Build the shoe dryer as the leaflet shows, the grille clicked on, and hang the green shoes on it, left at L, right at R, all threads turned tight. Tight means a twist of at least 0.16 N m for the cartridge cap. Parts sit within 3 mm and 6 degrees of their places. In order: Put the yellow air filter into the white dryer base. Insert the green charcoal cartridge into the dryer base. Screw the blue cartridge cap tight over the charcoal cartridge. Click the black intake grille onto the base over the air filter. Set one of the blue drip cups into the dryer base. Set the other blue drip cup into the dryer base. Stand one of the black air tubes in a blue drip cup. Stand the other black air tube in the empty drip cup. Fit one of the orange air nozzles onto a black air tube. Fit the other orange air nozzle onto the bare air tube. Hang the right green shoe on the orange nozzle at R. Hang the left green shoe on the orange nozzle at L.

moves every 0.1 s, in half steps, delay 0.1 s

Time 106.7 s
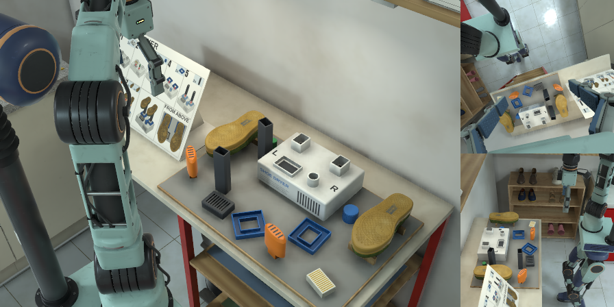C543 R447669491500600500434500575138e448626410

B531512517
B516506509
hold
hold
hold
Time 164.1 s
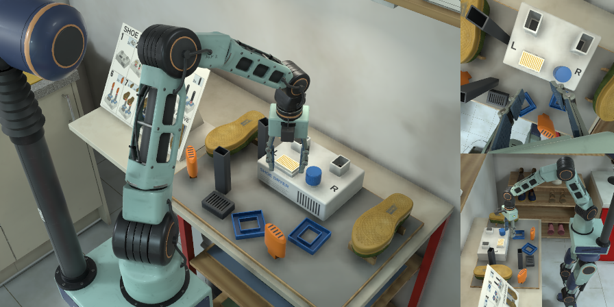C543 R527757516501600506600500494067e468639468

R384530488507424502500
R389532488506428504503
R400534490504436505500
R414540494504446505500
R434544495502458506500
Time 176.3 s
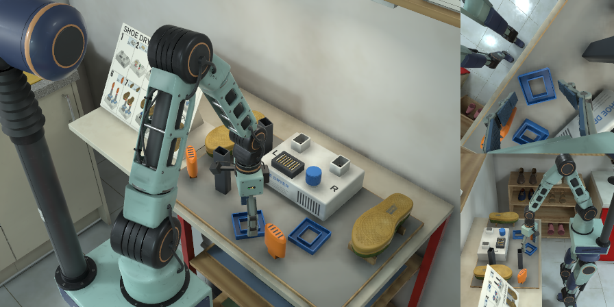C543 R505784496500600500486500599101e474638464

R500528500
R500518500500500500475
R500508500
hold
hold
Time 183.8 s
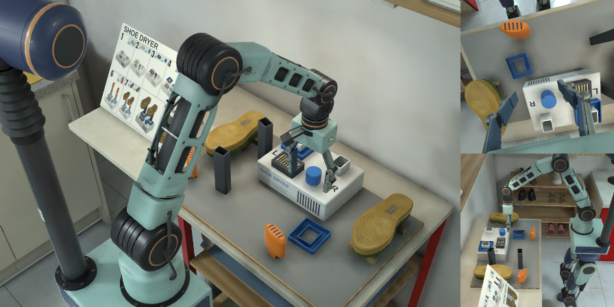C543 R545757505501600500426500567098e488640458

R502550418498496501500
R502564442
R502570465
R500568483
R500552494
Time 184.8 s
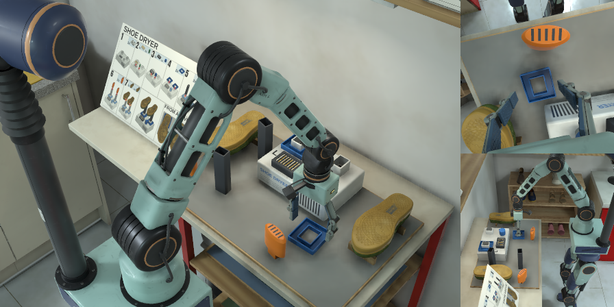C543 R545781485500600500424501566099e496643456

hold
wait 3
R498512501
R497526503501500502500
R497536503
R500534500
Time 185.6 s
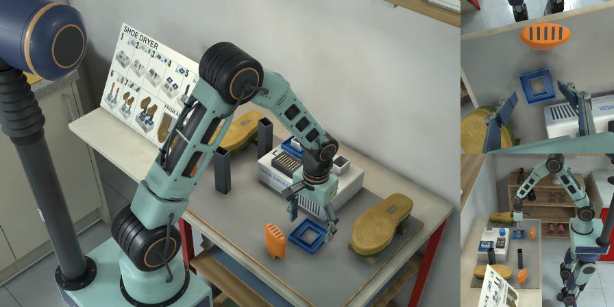C543 R545783485500600500424500566099e498645457

R500526500
R500518500502500499477
R500508500
hold
hold
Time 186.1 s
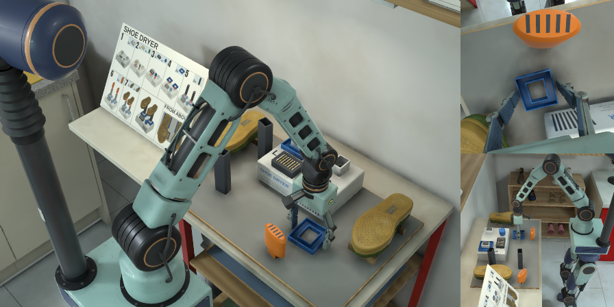C543 R545789485500600500424500566089e501648459

hold
hold
R500498500
R500484500
R500466500
R500440500
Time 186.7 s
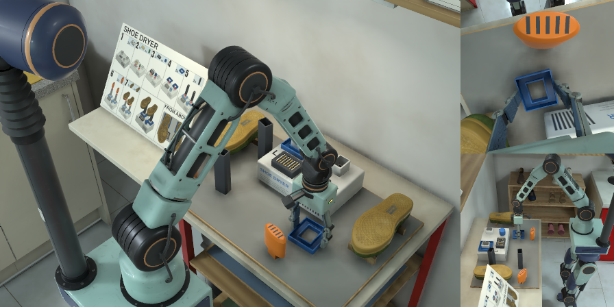C543 R545788485500600501424500566081e500647458

R503418501
R505398507
R507388514
R516392530498502501500
R527404550
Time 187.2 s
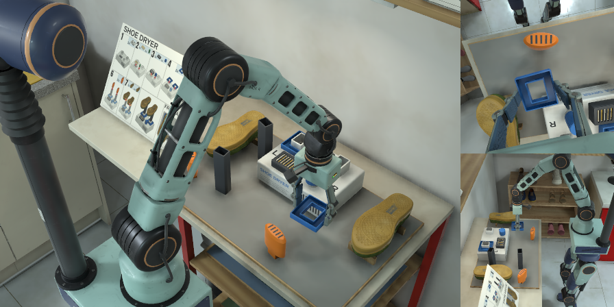C543 R545768486500600501424500566081e489638451

R542444578498504501500
R553486597e538542563
R558508609500504500500
R558508609502504499500
R553506602502504499500
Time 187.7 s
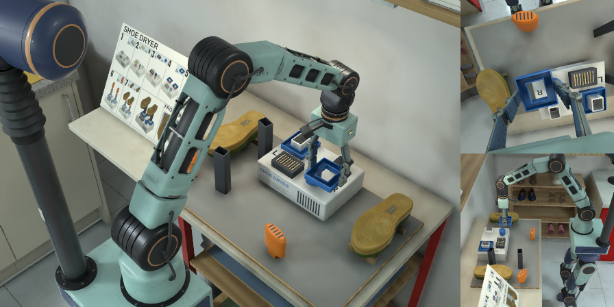C543 R557752507499600499427500568081e493644461

R549510593501504497500
R537522571501504497500
R527532550
R516532526
R505524509
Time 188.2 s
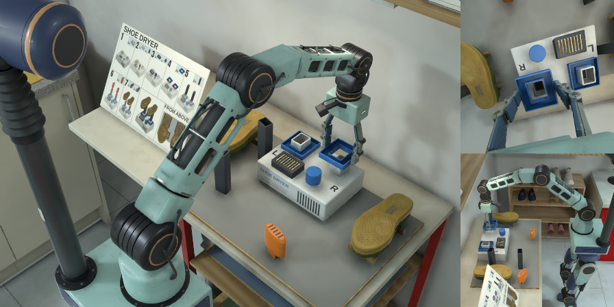C543 R568757529500600498429501570081e504662475

R500514500
hold
hold
hold
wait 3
R500502500
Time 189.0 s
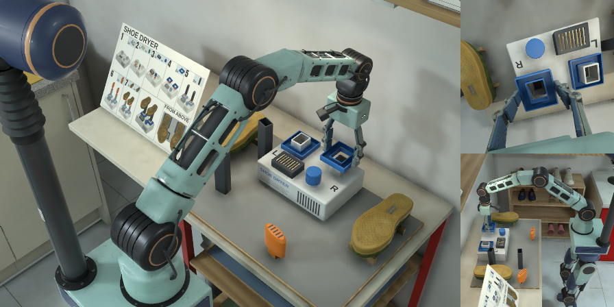C543 R569760530500600499429501570081e505663476

R498506501502502499500
R497508499
R499510498
R500510500
R500512500
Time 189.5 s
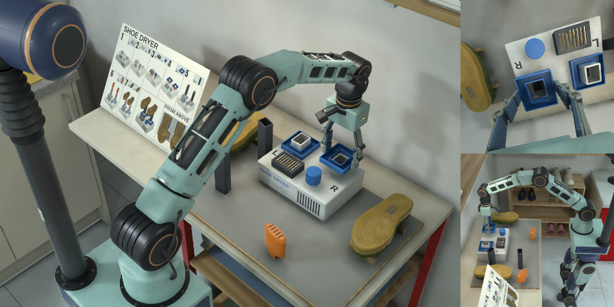C543 R569762530501600500430500571081e505663476

R500512500
R500512500
R500512500
R500512500
R500512500
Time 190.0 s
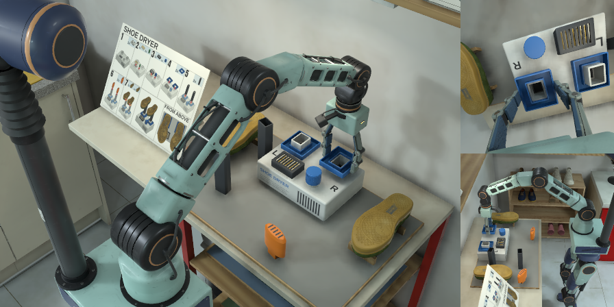C543 R569765530501600500429500571081e506664477

R500512500
R500510500
R500510500
R500510500
R500512500
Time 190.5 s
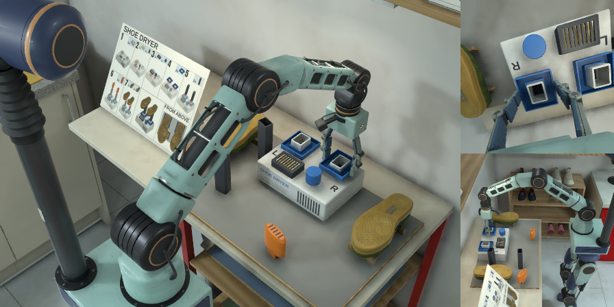C543 R569768530501600500429500571081e506665477

R500512500
R500510500
R500508500
hold
hold
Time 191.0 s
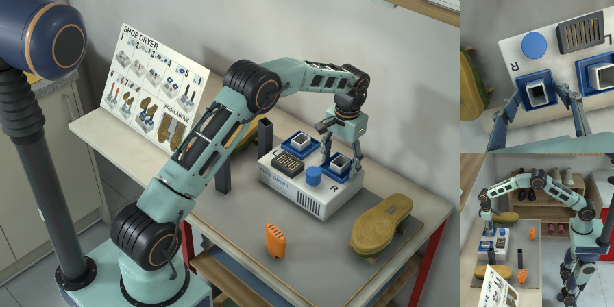C543 R569771530500600500429500571081e507667478

R500504500499500498510
hold
hold
R500500500
R500490500
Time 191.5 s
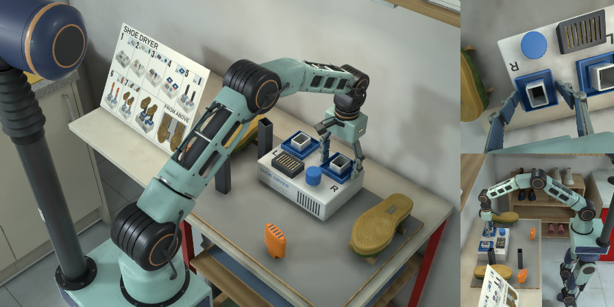C543 R569771530501600500429501571091e507667478

R500474500
R491458505500500500497
R478448515500502500500
R454446530500506500493
R429450544498510501500
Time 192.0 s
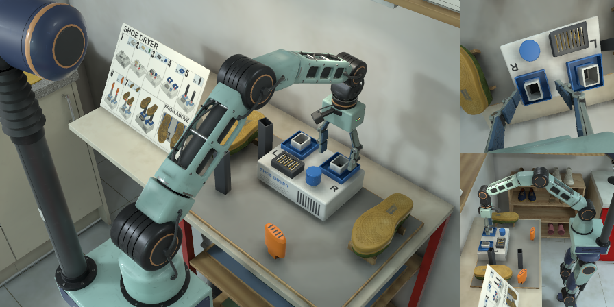C543 R566762532501600500430501572086e504663477

R410456555499512503493
R403462560501512502500
R403466562500512500493
R403468562498512501500
R407474558499512503494
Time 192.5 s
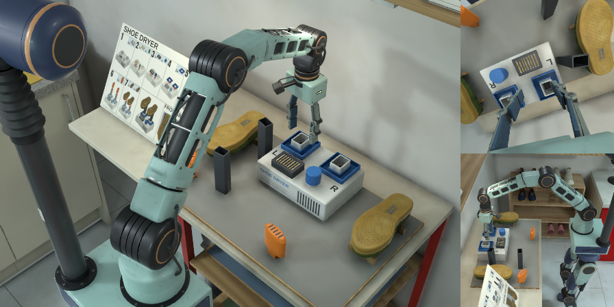C543 R544752546501600500438501578070e490656480

R415478553501512502500
R426480547501510502497
R438486540500508500500
R455496529
R474504516501502502500
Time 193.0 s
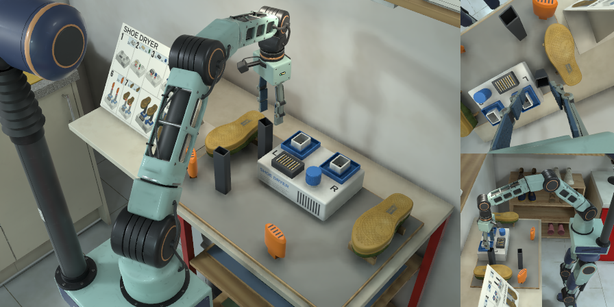C543 R521746560501600499447501584062e480655485

R488508507501502502500
hold
R499502503
hold
hold
hold
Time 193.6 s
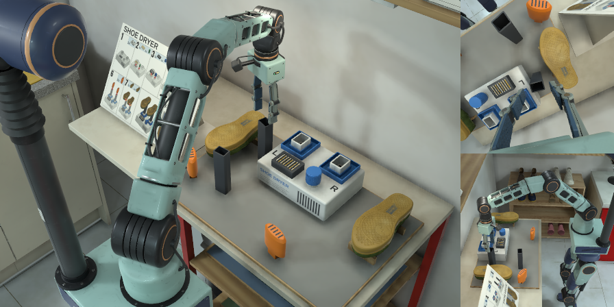C543 R519747562500600500447501585062e479656487

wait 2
R502518499
R502536499
R502550499
R501554502
R500556500
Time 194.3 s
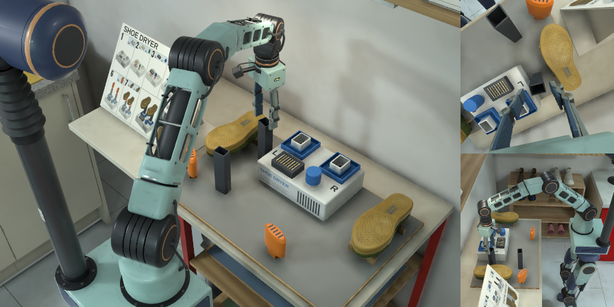C543 R519753562500600500447500585062e480657488

R500550500
R500534500
R498520501502500499469
R498510501
R500502500
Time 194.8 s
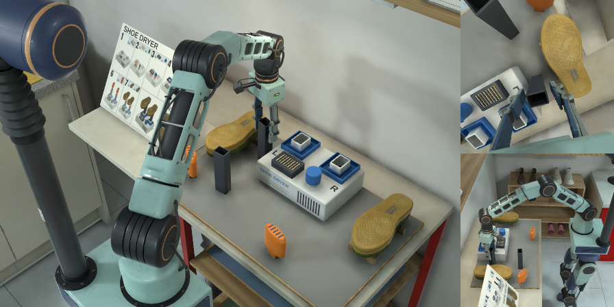C543 R519764562500600500447500585061e481661490

hold
hold
hold
R500496500
R500484500500500500504
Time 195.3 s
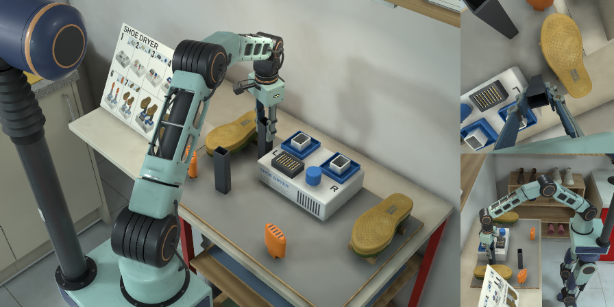C543 R519765562500600500447500585038e481661490

R500466500
R500440500
R502420499498504501500
R507400497498512501500
R516396496500522500500
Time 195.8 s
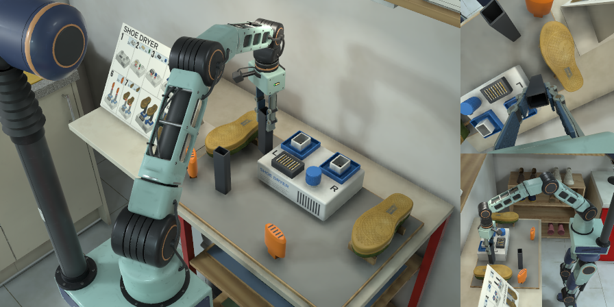C543 R519753562500600500448500586038e479657487

R530412493500542500500
R538446488500558500500
R544478488498568501500
R547492489500570500500
R549498488500572500500
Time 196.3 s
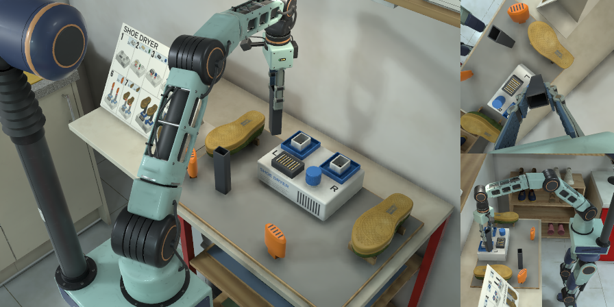C543 R526734560501600500481500598038e480655485

R548498486500572500500
R546498487500570500500
R543500488499566498500
R537502490499558498500
R531508491500546500500
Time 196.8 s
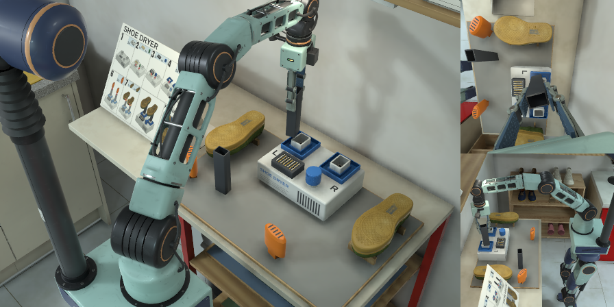C543 R539733556500600500551500586038e485660488

R519512495500528500500
R509514497500514500500
R502510499
hold
hold
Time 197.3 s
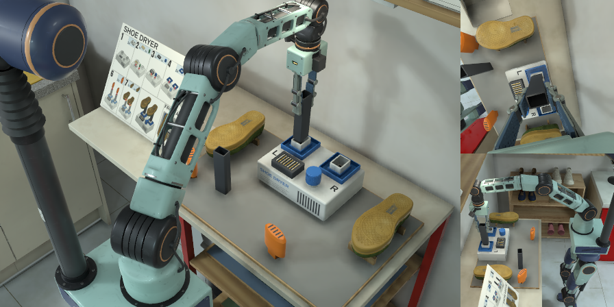C543 R544736555500600499571500571038e487662489

hold
hold
hold
R500500500500502500500
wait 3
R502502499499498498500
R503506501
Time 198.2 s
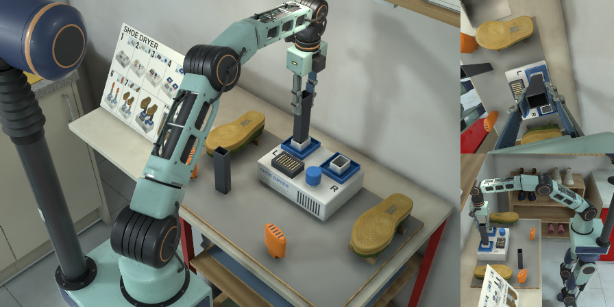C543 R544736555500600499571500570038e487662489

R501510502499500498500
R500512500
R499510498
R500510500
R500510500
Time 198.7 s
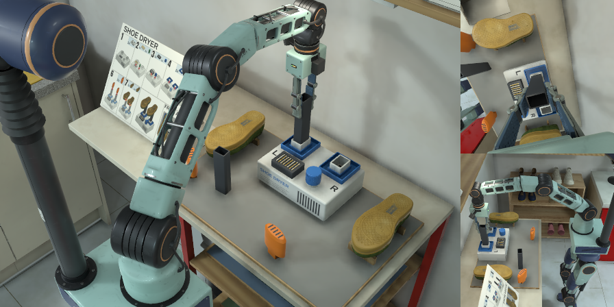C543 R544739555502600499571500571038e486662489

R502514499
R502512499
R499510498
R499510498
R500510500
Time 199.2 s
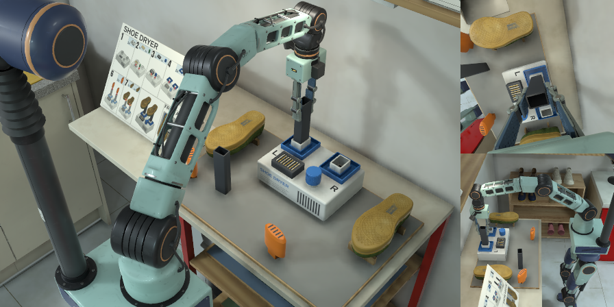C543 R544742555501600499571500571038e486663489

R500512500
R500512500
R499512498
R500512500
R500510500
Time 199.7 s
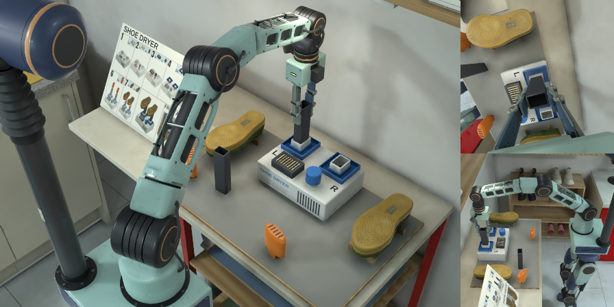C543 R544745555501600499571500571038e486663490

R502510499
hold
hold
R500506500
hold
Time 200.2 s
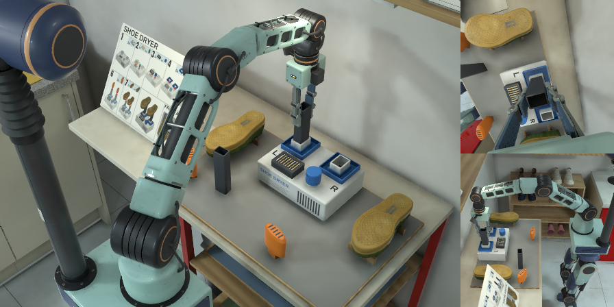C543 R544746555501600499571499571038e486663490

R500500500
hold
R500500500500500500500
hold
R500500500500500500517
hold
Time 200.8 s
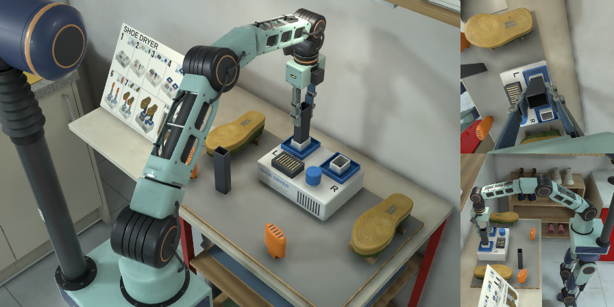C543 R544746555501600499571499571038e486663490

hold
hold
hold
R500490500
R500474500498500501500
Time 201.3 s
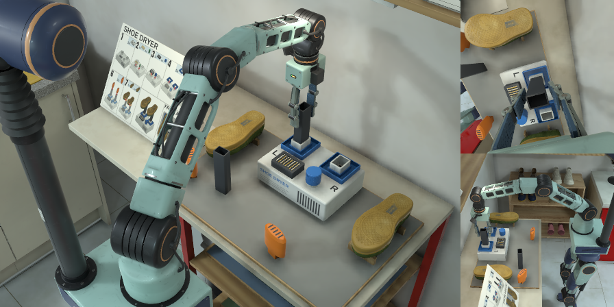C543 R544746555501600499571500571055e486663490

R500456500
R500446500
R495444498
R488448496
R460462485500498500500
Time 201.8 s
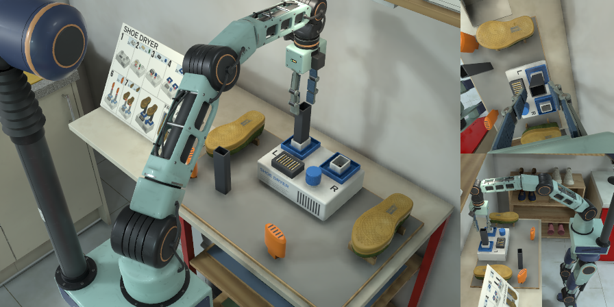C543 R544735555501600499571500571055e486662489

R428474473500496500497
R402490462500496500497
R394502456500496500500
R393512454501496502500
R391516455499496503500
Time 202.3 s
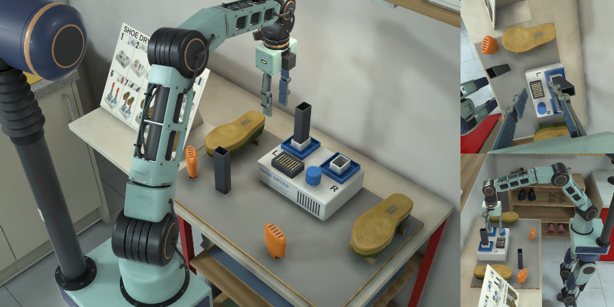C543 R521730546501600500568499573052e472646478

R397518457499496503500
R397522459
R409526461498496501500
R416534465
R440540476499498503500
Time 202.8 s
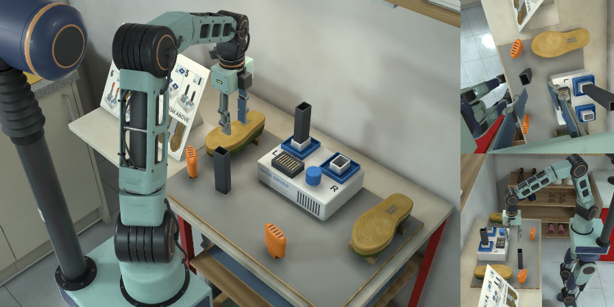C543 R495736535501600500566499575052e459635462

R460544485
R480538492
R492528496
R500514500
R502506499
